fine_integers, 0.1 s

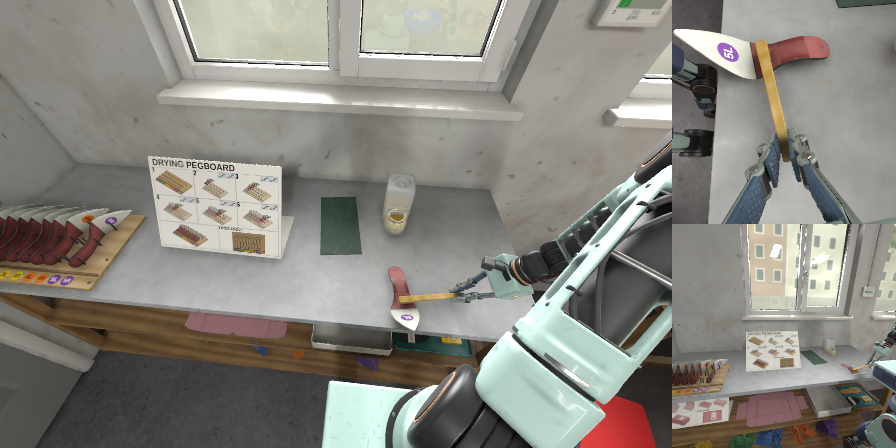R 395 -168 41, 10 46 -88, 97 17 19, 13. Base. Head 6 49. Camera -2 142 762, 66 7 -75, 10 -99 0
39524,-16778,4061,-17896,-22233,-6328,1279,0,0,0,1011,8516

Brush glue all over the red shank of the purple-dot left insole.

39175,-14260,4170,-17906,-22265,-6297,901,-1,12,0,982,8502
